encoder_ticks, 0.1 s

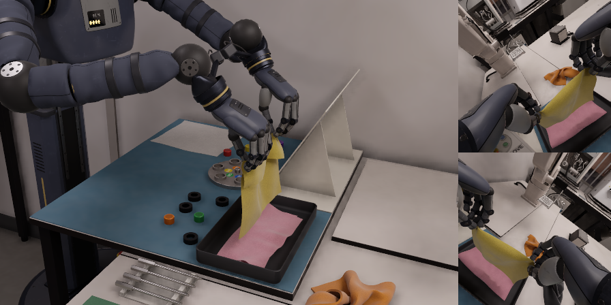R joints 62 34 -57 80 59 -63 21, 667 -152 241, -5 13 -99, 95 32 0, 1, tips 17 40 123, 21 65 125, 4 47 126, -12 51 122, -28 53 109. L joints 57 13 -56 86 27 -83 59, 632 8 240, 0 -13 -99, -100 -4 0, 0, tips 16 -41 122, 20 -56 124, 4 -55 124, -13 -53 122, -28 -54 109. Torso joints 770. Base. Camera 1140 -940 670, -50 76 -41, 83 56 2
2750,2431,1400,2955,2716,1327,2291,1,17,40,123,21,65,125,4,47,126,-12,51,122,-28,53,109,2701,2198,1409,3023,2354,1103,2714,0,16,-41,122,20,-56,124,4,-55,124,-13,-53,122,-28,-54,109,770,0,0,2048

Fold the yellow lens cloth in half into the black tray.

2766,2383,1396,2865,2717,1351,2251,0,16,45,121,21,66,124,4,43,124,-12,51,122,-27,53,109,2717,2194,1402,2955,2368,1154,2690,0,16,-44,121,20,-53,123,4,-55,124,-13,-53,122,-28,-54,109,770,0,0,2048
